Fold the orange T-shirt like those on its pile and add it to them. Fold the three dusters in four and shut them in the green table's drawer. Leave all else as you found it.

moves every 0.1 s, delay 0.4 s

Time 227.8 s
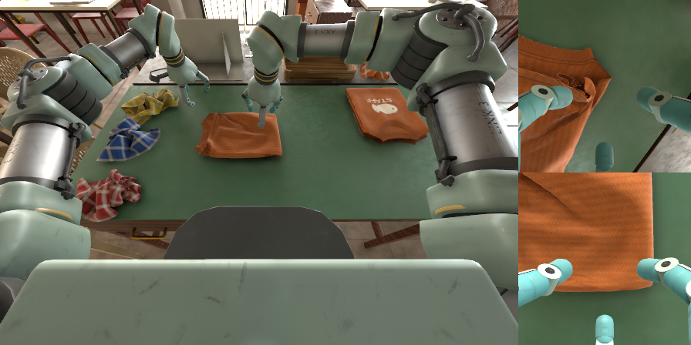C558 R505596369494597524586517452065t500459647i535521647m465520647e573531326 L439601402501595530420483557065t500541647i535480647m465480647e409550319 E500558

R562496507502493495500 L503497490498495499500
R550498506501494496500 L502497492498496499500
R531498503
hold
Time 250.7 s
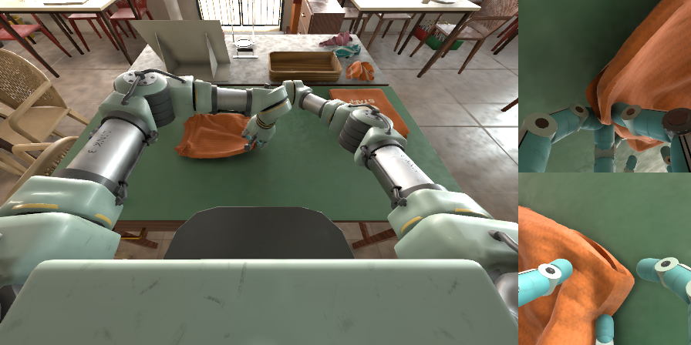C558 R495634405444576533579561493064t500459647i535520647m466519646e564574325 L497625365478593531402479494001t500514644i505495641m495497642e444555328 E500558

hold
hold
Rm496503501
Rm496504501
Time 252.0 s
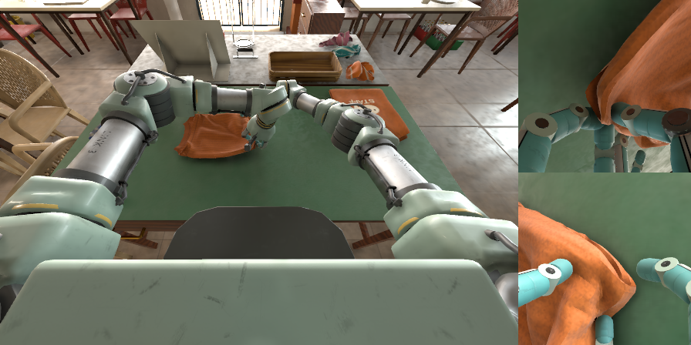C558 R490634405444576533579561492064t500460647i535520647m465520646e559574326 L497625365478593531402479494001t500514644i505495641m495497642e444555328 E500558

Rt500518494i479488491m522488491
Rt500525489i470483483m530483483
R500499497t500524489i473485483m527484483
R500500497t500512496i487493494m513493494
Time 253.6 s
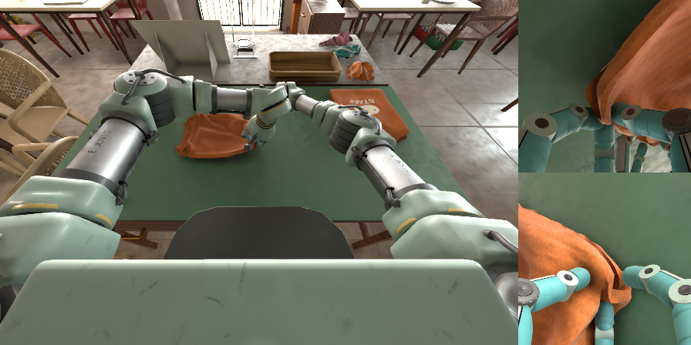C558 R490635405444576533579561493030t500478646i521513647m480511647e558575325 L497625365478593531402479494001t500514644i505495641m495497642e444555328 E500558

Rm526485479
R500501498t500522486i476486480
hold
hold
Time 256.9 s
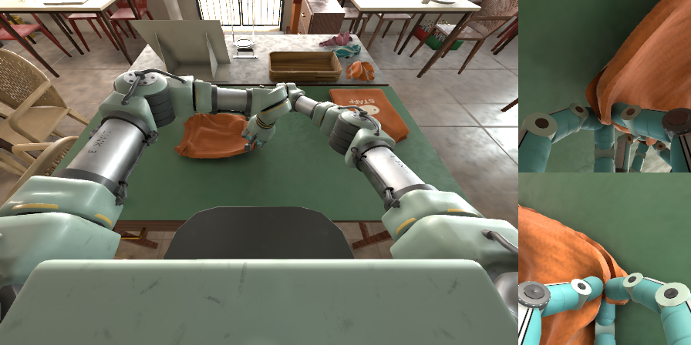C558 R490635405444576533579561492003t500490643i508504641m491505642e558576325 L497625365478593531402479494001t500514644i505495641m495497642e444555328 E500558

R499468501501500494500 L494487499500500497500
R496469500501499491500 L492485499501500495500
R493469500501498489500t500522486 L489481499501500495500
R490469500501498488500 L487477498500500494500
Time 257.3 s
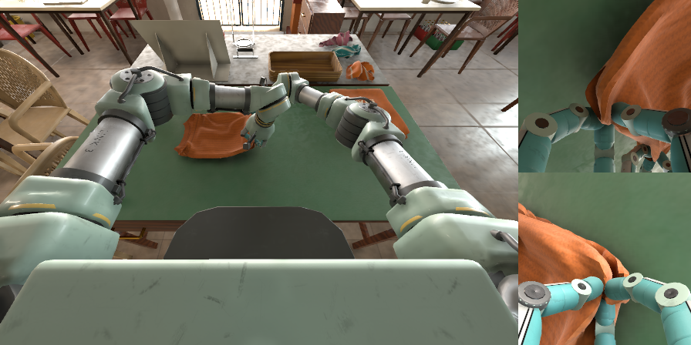C558 R491627406444576533579561493003t500490643i507505641m491506642e561571326 L496623365478593531402479494001t500514644i505495641m495497642e443554328 E500558

R488469500501498488500i475485480m527484478 L485474498500500494500
R485470500501499488500i475485479 L484471498500500494500
R484471499501498488500t500522485m527484477 L482470498500500495500
R485475499501499489500t500523485 L484471498500500495500
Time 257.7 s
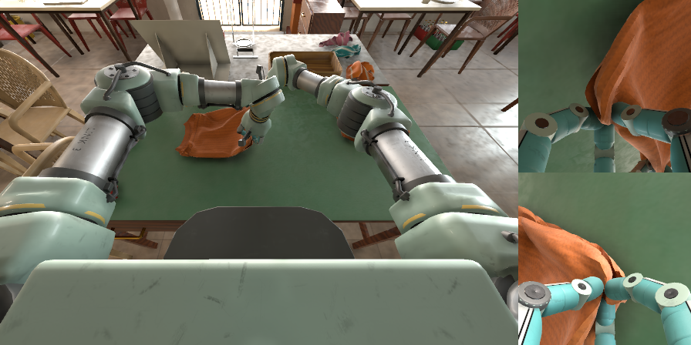C558 R490617407452581533585553494003t500490643i507505641m491506642e559563328 L494618365483593531401484494001t500513644i505495641m495497642e438552327 E500558

R488480498501499491500 L486477497
R493487498 L492484498
Rm528483476
R501496498i475484478
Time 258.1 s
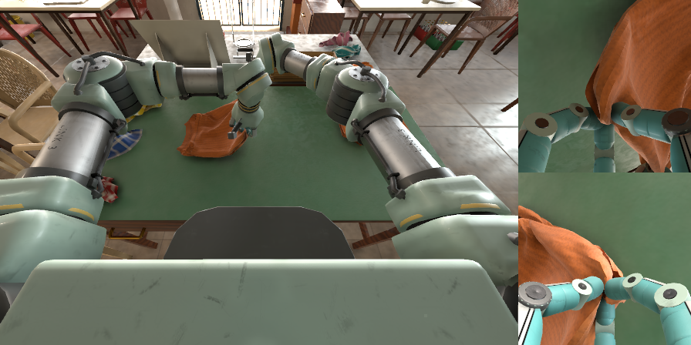C558 R486608408462586533591541497003t500490643i507505641m491506642e550553329 L489610365489594531401490494001t500513643i505495641m495497642e429548326 E500558

hold
hold
hold
hold
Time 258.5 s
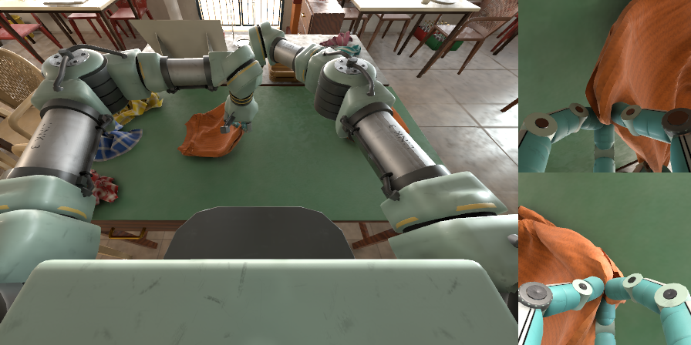C558 R483605408467588534593536497003t500490643i507505642m491506643e542549328 L486605364491595531400493494001t500513643i505495641m495497642e425545325 E500558

hold
R502499496 L501499498
R503499496
hold
L501498498
L501498498
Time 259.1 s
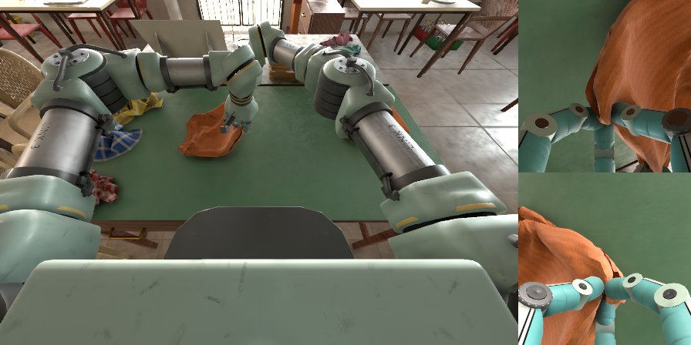C558 R483605408467588534593536497003t500490643i507505642m491506643e541549328 L486605364491595531400493494001t500513643i505495641m495497642e424545325 E500558

hold
hold
hold
hold
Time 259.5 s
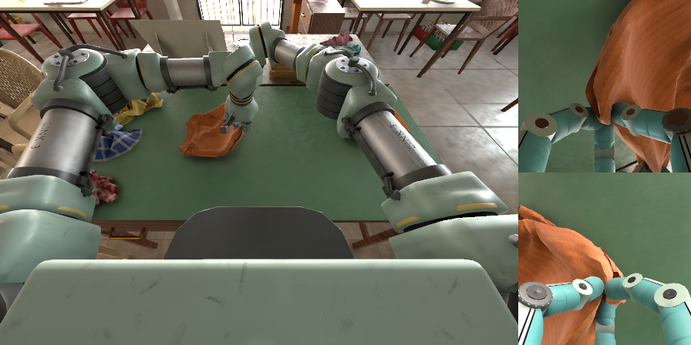C558 R484605408467588534593536497003t500490643i507505642m491506643e542549328 L486605364491595531400493494001t500513643i505495641m495497642e424545325 E500558

hold
R501498497
R501495497e494500499 L501495499e500498500
R501488497e494494499 L501489499e500492500
R501480497e494485499 L500481499e500484500
R501472496e494477499 L500473498e500476500
R501466496e494471499 L500466498e500470500
R501462497e494468499 L501462498e501467500
R502466497e493471499 L501465498e500470500
R502469497e493474499 L501469499e500472500
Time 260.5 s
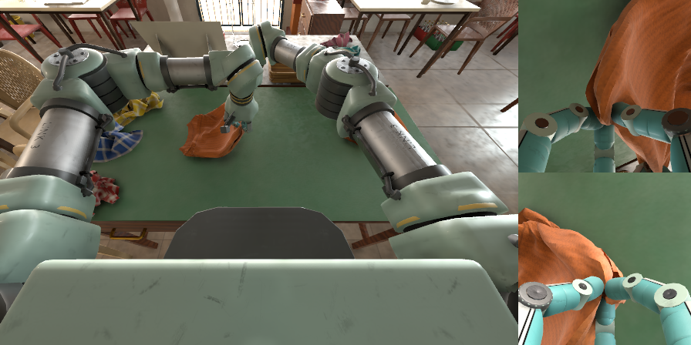C558 R484604408467588534593536497003t500490643i507505642m491506643e542549328 L486605364491595531400493494001t500513643i505495641m495497642e425545325 E500558

R502470497e494474499 L501470499e500473500
R501468497e494472499 L501469499e500472500
R501469497e494473499 L501469499e500472500
R501469496e493474499 L501469498e500473500
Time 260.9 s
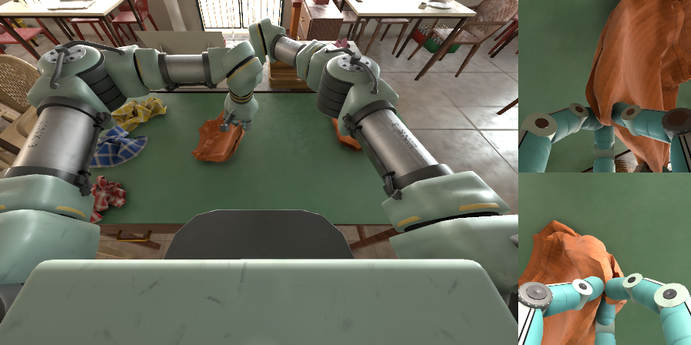C558 R484603408467588534593536497003t500490643i507505642m491506643e542548328 L486603364491595531400493494001t500513643i505495641m495497642e424543325 E500558

R501470496e493474499 L501470498e501473500
R501472497e493475499 L500472498e500475501
R502473497e493476499 L500473499e500475500
R502476497e493478499 L500477499e501478500
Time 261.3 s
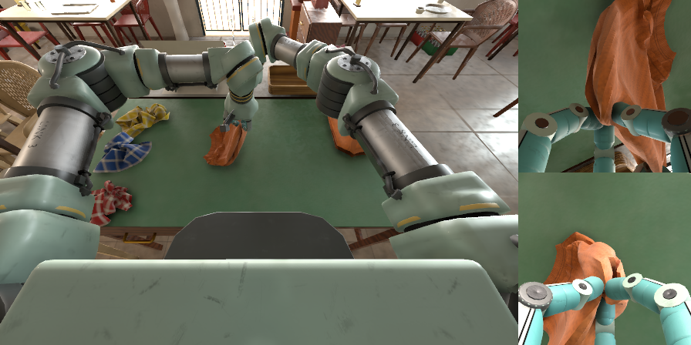C558 R484603408467588534593536497003t500490643i507505642m491506643e542548328 L486603364491595531400493494001t500513643i505495641m495497642e424544325 E500558

R501482496e493484499 L501482499e502484500
Re493492499 L501490498e502492500
Le501497500
Re494501499 Le501501500
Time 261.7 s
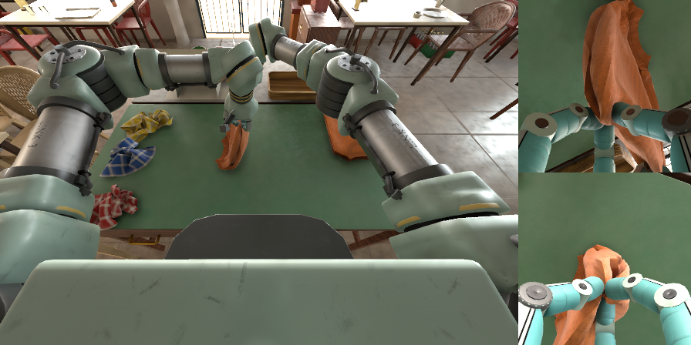C558 R484603408467588534593536497003t500490643i507505642m491506643e542548328 L486603364491595531400493494001t500513643i505495641m495497642e424544325 E500558

R502497497
hold
R502496497
hold
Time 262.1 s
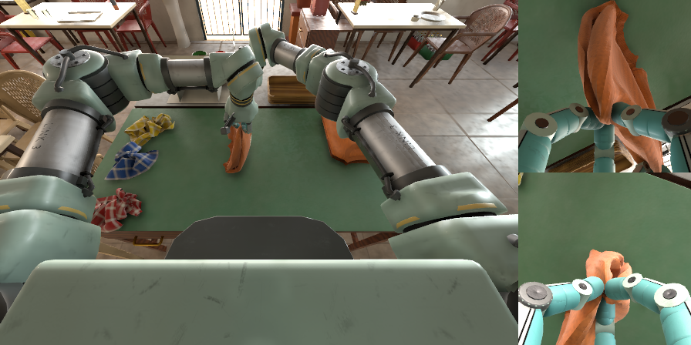C558 R483605407467588534593536497003t500490643i507505642m491506643e542550328 L486605364491595531400493494001t500513643i505495641m495497642e424545325 E500558

hold
hold
hold
hold
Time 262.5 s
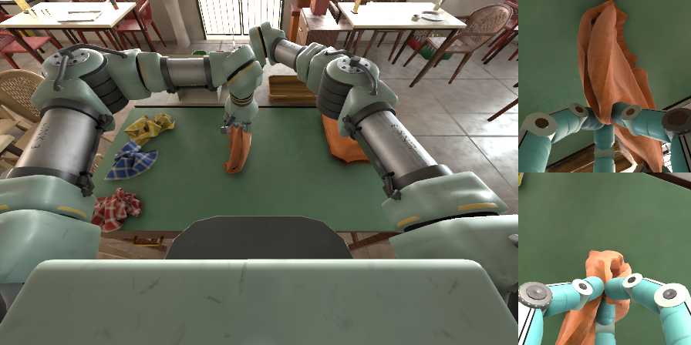C558 R484605407467588534593536498003t500490643i507505642m491506643e543549328 L486605364491595531400493494001t500513643i505495641m495497642e424545325 E500558

hold
R503490494499502500500 L497490495500502499500
R504482491498504500500 L493482491500505498500
R507470487496508501500 L488470486500508496500
R509462484494510501500 L485461481499511495500
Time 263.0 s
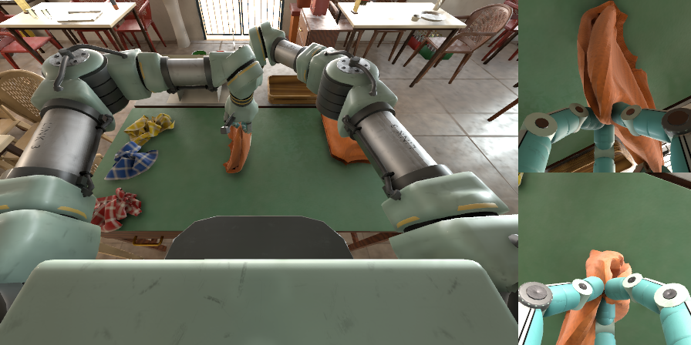C558 R484605407467588534593536497003t500490643i507505642m491506643e543549328 L486605364491595531400493494001t500513643i505495641m495497642e424545325 E500558

R511456482494512502500 L482456479499513495500
R512456481493512501500i474485478 L482456479499514495500
R513458480493513501500 L483459480499515495500
R514462480493513501500 L485462482499515495500
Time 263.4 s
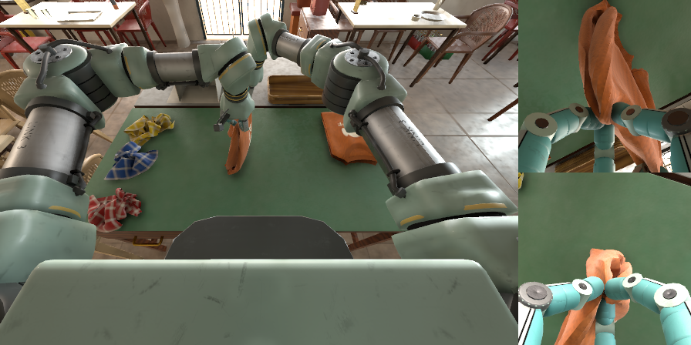C558 R485599405469589533593536492003t500490643i507505642m491506643e545546328 L484600361495595531400495500001t500513643i505495641m495497642e420543323 E500558

R515466481493513502500 L486465483499515495500
R516469481493513502500t500523484 L488469485499514495500
R517474481493513502500 L490474486499514495500
R517478480493513501500 L492479488498514495500
